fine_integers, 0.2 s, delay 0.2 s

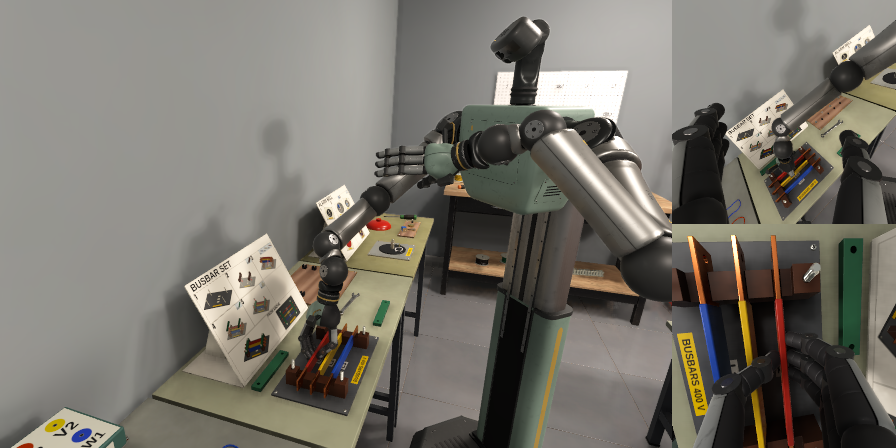R 629 -28 886, 25 10 -96, 76 -64 13, 2, tips 0 -11 145, 23 9 146, 0 9 147, -23 8 147. L 434 48 1381, 37 -85 -37, -88 -21 -42, 126, tips 0 76 145, 23 -74 147, 0 -74 147, -23 -74 147. Base. Camera 906 837 1548, -34 -89 -31, -93 36 1
62903,-2766,88556,27948,13209,4256,218,0,-1131,14453,2303,930,14605,0,856,14679,-2303,804,14681,43414,4840,138079,16026,-16890,14825,12610,0,7575,14486,2303,-7407,14654,0,-7407,14654,-2303,-7407,14654,0,0,0

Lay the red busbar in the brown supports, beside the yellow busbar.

62959,-2881,88553,27935,13209,4226,285,0,-1231,14453,2303,1038,14606,0,965,14681,-2303,913,14683,43392,4855,138090,16024,-16893,14830,12610,0,7576,14485,2303,-7410,14652,0,-7410,14652,-2303,-7410,14652,-1,1,-1
